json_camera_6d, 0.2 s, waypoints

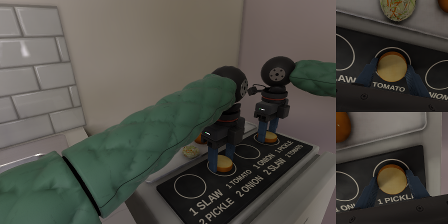R 331 77 593, 5 93 37, 82 -25 51, 55. L 144 134 478, 6 93 37, 82 -25 51, 55. Base. Camera 337, -5 -93 -37
{"right": {"position": [0.331, 0.077, 0.593], "rotation": [-0.568, -0.278, 0.775, 0.821, -0.250, 0.513], "gripper": 0.055}, "left": {"position": [0.144, 0.134, 0.478], "rotation": [-0.568, -0.275, 0.776, 0.821, -0.253, 0.512], "gripper": 0.055}, "base": [0.000, 0.000, 0.000]}

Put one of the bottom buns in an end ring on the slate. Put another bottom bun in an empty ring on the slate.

{"right": {"position": [0.331, 0.078, 0.594], "rotation": [-0.568, -0.278, 0.774, 0.821, -0.251, 0.513], "gripper": 0.068}, "left": {"position": [0.144, 0.134, 0.478], "rotation": [-0.568, -0.274, 0.776, 0.821, -0.252, 0.512], "gripper": 0.068}, "base": [0.000, 0.000, 0.000]}
